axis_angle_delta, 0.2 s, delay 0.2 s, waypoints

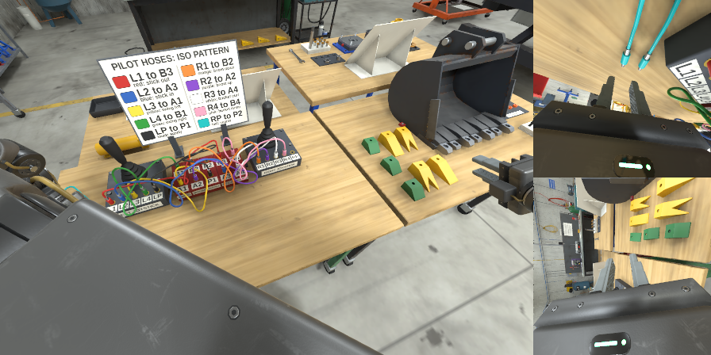R 635 -301 306, 83 35 -44, -20 -56 -81, 27. L 119 637 72, -12 -57 -81, 98 -21 0, 27. Base. Head 25 53. Camera 118 32 695, 54 25 -80, 42 -91 0

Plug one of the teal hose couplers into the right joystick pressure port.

right position: 0.0 -0.1 0.0
left position: 0.0 0.0 -1.2; rotation: 0.76 -0.21 -0.61 0.7
base: 0.0 0.0 0.0
head: -0.1 0.0
